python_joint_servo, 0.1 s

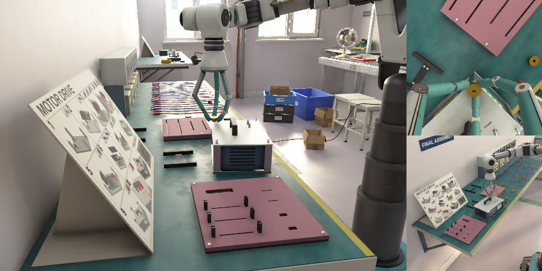R joints 76 38 -82 83 -102 87 45, 571 -145 96, 0 0 -100, -100 1 0, 18, tips 0 -16 198, 14 4 198, -12 10 199. Torso joints 421. Base. Camera 876 765 361, -27 -91 -32, -96 29 -1
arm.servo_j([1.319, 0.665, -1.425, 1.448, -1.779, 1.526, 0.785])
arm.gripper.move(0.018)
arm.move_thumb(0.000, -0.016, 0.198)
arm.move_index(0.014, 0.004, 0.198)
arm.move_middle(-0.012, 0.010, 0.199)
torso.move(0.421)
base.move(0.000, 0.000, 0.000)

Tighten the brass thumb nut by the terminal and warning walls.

arm.servo_j([1.315, 0.665, -1.417, 1.449, -1.782, 1.531, 0.894])
arm.gripper.move(0.004)
arm.move_thumb(0.000, 0.001, 0.193)
arm.move_index(-0.011, 0.000, 0.189)
arm.move_middle(0.006, -0.009, 0.189)
